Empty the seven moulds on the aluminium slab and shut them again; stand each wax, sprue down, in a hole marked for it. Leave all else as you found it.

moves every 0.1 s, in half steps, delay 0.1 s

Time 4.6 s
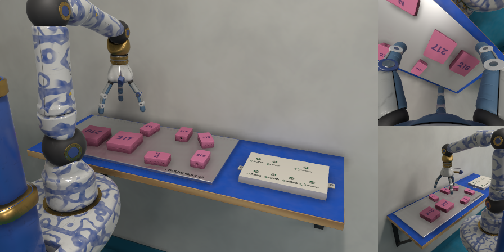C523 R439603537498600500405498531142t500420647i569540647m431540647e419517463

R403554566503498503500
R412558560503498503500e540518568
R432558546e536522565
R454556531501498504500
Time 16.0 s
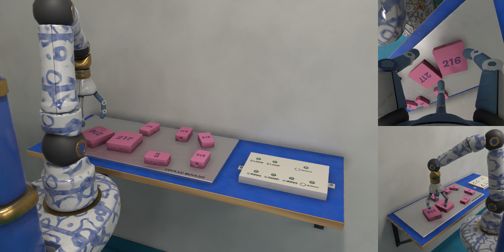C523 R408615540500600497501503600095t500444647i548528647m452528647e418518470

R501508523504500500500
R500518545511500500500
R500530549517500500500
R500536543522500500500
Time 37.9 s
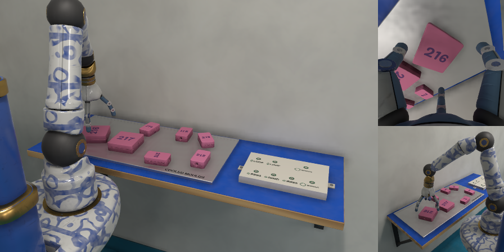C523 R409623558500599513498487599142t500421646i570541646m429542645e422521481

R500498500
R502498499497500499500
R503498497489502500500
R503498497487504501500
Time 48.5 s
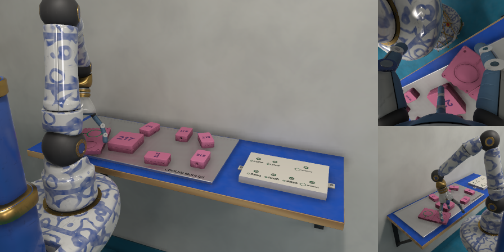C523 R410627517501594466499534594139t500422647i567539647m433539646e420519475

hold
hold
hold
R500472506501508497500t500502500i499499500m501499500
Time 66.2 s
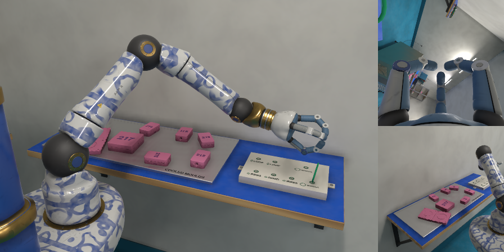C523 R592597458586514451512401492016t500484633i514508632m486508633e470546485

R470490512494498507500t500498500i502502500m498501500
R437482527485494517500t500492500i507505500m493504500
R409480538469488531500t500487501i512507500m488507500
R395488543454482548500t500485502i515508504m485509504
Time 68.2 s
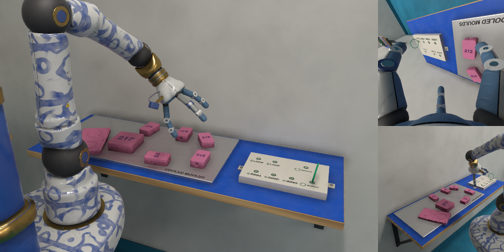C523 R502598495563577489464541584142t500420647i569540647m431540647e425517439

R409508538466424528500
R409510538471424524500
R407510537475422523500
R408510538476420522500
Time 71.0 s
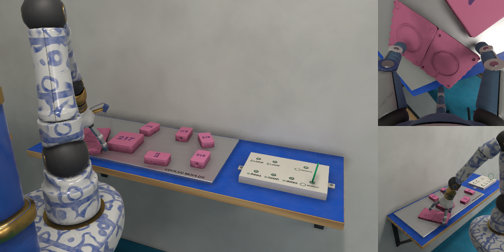C523 R408634534500594534501534406142t500420647i569539647m431540647e417518456

hold
hold
hold
R500498500502500499500t500506500i495497500m505497500
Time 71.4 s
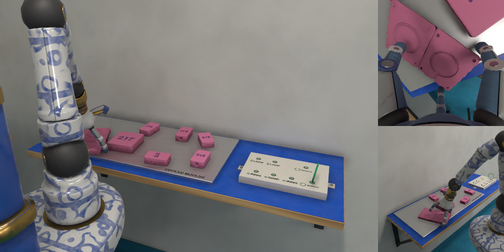C523 R408636533500594534501534406142t500420647i569539647m431540647e417518457

Rt500512500i490495500m510495500
Rt500511500i490495500m510494500
Rt500501501i498499501m502499501
Rt500500501i495497502m503498502
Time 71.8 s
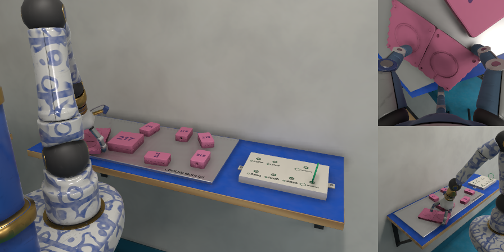C523 R409636533500594535501535406124t500432647i562536646m440535647e417518457

Rt500503502i491495503m507496503
hold
Rt500507500i488494502m509495501
hold
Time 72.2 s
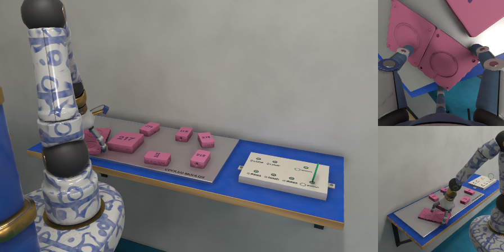C523 R409636533500594535501535406121t500433649i562535648m440533649e417518457

hold
R500492500
R501482502
R500472504
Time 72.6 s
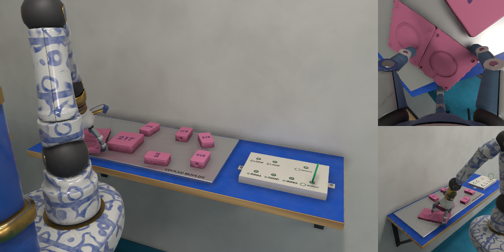C523 R409635533500594535501535406117t500438648i561534648m440532648e417518456

R498464507
R501456513
R501454519498500501500
R499454526
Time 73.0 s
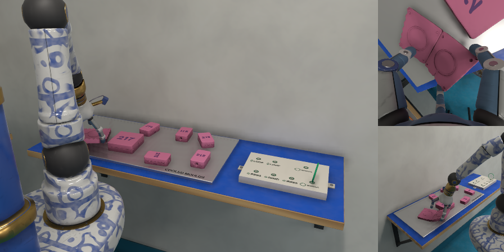C523 R409627535500594535501535406117t500438648i560533648m440532648e420517452

R500458532
R499464537
R499470541
R499476546
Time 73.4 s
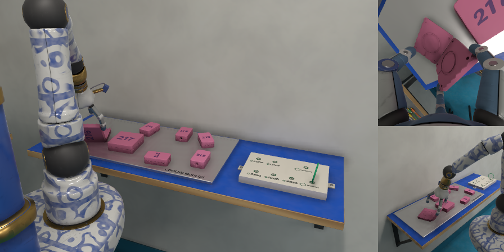C523 R408618542500594534501534406116t500438648i561532648m440532648e420517452

R500482549
R501488551
R501496551
R499504552
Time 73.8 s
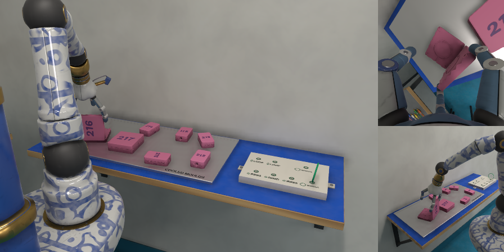C523 R408615553500594533501533406116t500438648i561532648m440532648e417519460

R498510550
R499518548
R500524545
R501530540
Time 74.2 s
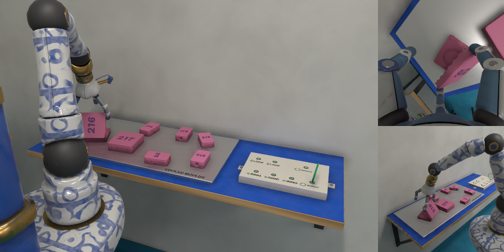C523 R408618564500594533501533406116t500438648i561532648m440532648e414522470

R499534537
R500540532e514518542
R501542525e519518538
R500538517501500502500i489497501e514514531
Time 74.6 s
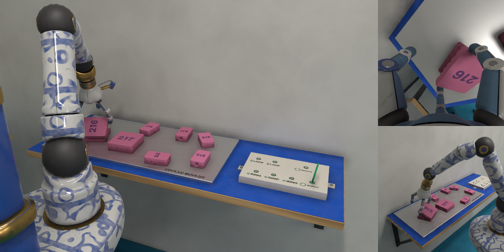C523 R408626572500594534501534406116t500438648i561532648m440532648e415526480

R499532509e511512522
R500526504e508508516
R501520502e506506510
R500510500e504504505
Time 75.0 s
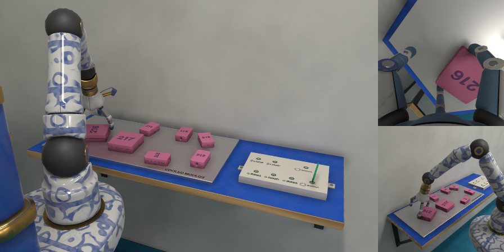C523 R408633574500594534501534406116t500438648i560531648m440532648e418529486

hold
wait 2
R500500500t500498500i491499501m508499501
R501492502t500493500i498502501m502502501
R501466502t500487499i504506500m496506499e516490487
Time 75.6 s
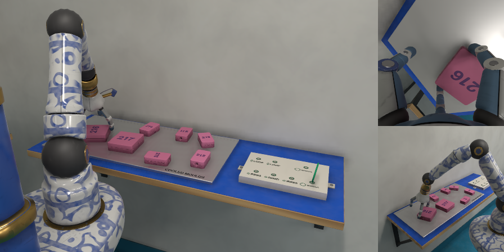C523 R408633574500594534501534406116t500437648i560531647m440532648e418530486

R500444500t500487498i506507499m494506498e525484477
R501456497i506506499m493506499e517488483
R500484500i504503499m496503499
Rt500499500
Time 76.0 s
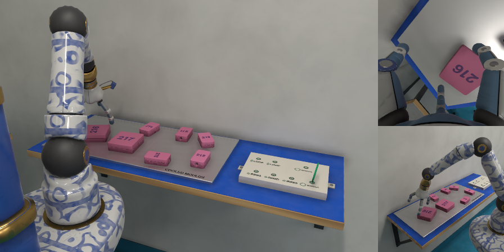C523 R408625574500594534501534406136t500424647i566538647m434538647e422527483

hold
R499498498501504502500t500499500m499500500
R500488494497528510500t500498500i501501500m498501500
R499480487495554519500
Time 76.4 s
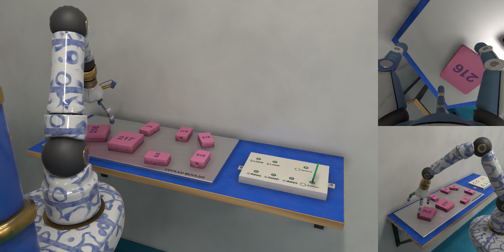C523 R408625574500594534499534406140t500422646i567539647m433539646e422527483

R499482486494572524500
R499488487492580524500
R500492489490582523500
R502494488492582523500
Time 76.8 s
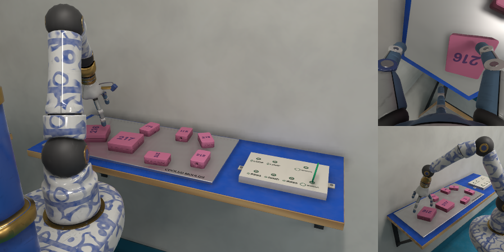C523 R408621571500595531457528414142t500420646i569540646m431540646e420526481

R501496487491584521500
R499494487491584521500
R500496489493584520500
R500498489492584518500
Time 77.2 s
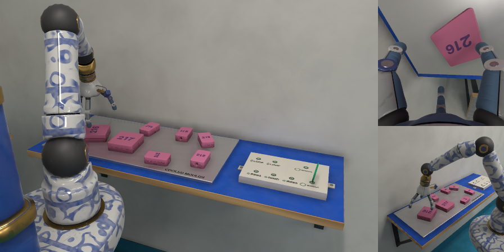C523 R408620568500597523407509463142t500420646i569540647m431540646e417526481

R499498487491584516500
R500498489491584514500
R500498489492584514500
R500500489492586514500e481504501
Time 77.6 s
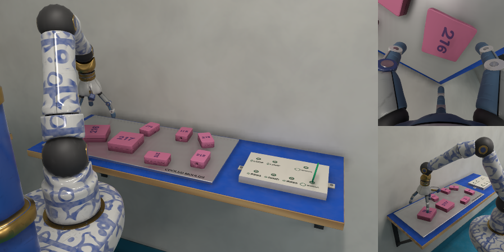C523 R408620566500598517403496525142t500420646i569540647m431540646e415527481

R499500487492586512500
R499500487491586510500
R501502487492586507500
R502504488492584507500
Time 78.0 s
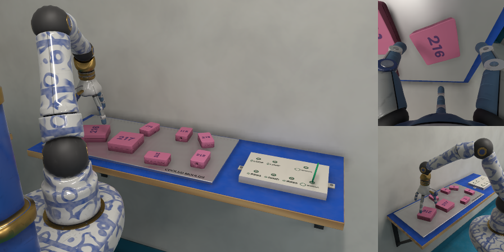C523 R408620563500599511439491579142t500420646i569540647m431540646e411527481

R499510487494580507500
R499516487493570505500
R500512489496542501500
R500504496498514501500
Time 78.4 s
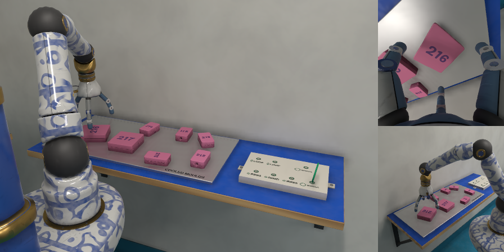C523 R408622560500600506494494600142t500420646i569540647m431540646e408528482

hold
hold
R503524501
R503546501
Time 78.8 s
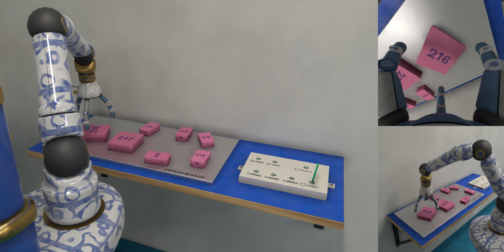C523 R408622559500600505500495600142t500420646i569540647m431540646e408528482

R501552502
R500542500
R501528497
R502518499
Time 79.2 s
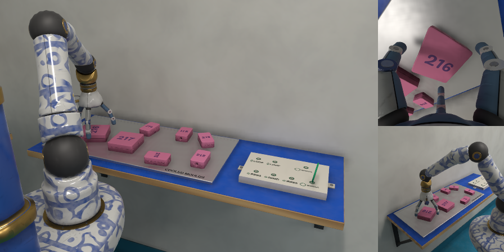C523 R408632560500600505500495600142t500420646i569540647m431540646e407531486

R500508500
hold
hold
hold
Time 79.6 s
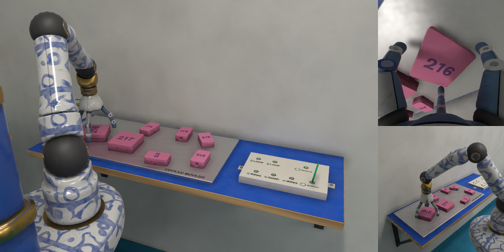C523 R408635560500600505500495600142t500420646i569540647m431540646e407531487

Rt500504500i498498500m503498500
Rt500510500i493495500m508495500
Rt500513500i490494500m510494500
Rt500510500i490494500m510494500
Rt500506500i494497500m510494500
Rt500504500i501501500m499501500
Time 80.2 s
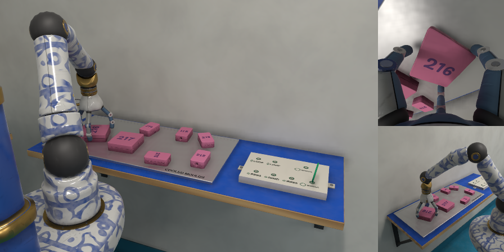C523 R408635560500600505500495600122t500433647i561535646m439535646e407531487

Rt500504500
Rt500506500
Rt500506500
Rt500500501i497499501m503499501
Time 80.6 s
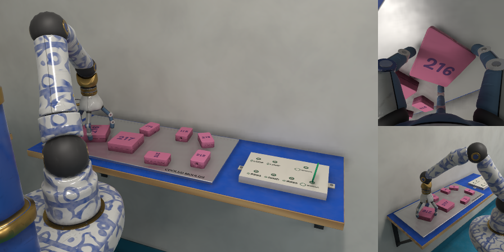C523 R408635559500600505500495600121t500438647i563536646m438535646e407531487

Rt500500501i488494502m512493502
Rt500510501i475486502m525486502
Rt500522499i463479499m536479499
Rt500521498i463480498m537480498
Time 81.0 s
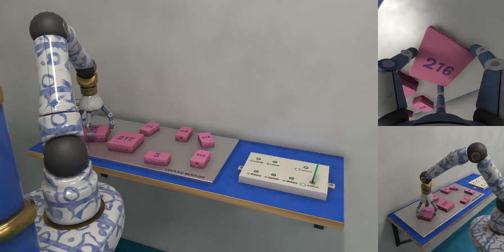C523 R408635560500600505500495600115t500441648i560534647m440533647e407531487

R501500497500498500500
R500500494500490500500i463482498
R500500489500478500500m537482497
R500500489500468500500i464481498
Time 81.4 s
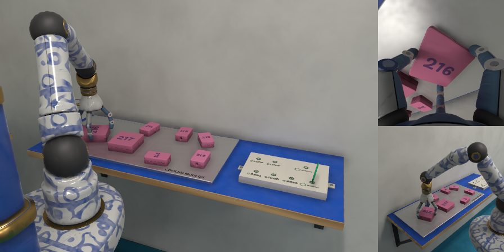C523 R408635559500600505495495600112t500443647i559533647m440531647e407531486

R501500491500460500500
R502500493500456500500m538484497e506496498
R502500493500452500500
R500500494498450501500
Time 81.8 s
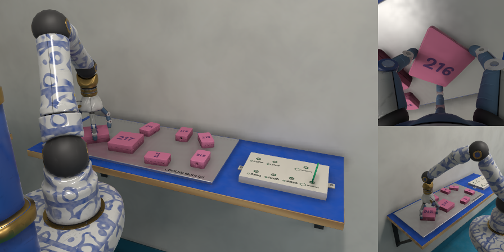C523 R408635557498600505467495594112t500443647i558533647m440531647e409530485

R500498494498448501500i465480498m539486497
R500500494501446502500
R500500494501446502500
R500498494500448500500
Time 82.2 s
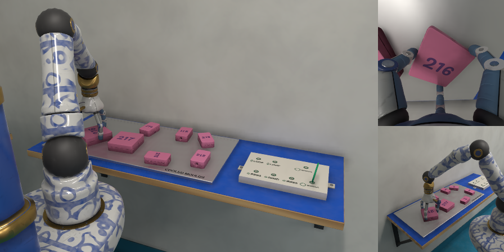C523 R408635556496600504434494575112t500442647i559532647m440531647e412529485

R500500496500452500500
R500500496498454501500
R500498494498458501500
R499498496501464502500i464483498m539487497
